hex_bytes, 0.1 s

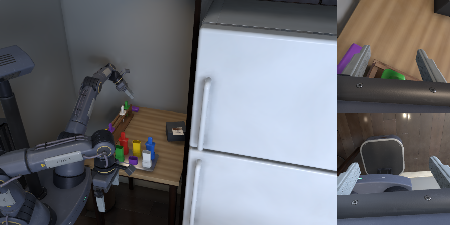R -182 782 686, 0 100 0, -21 0 -98, 110. L -216 955 1679, 64 76 -12, 10 -24 -96, 72. Base. Camera 1114, 2 54 84, 100 -3 0

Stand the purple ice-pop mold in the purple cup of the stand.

80080080080080080000077B6FD81E865935882576800800800
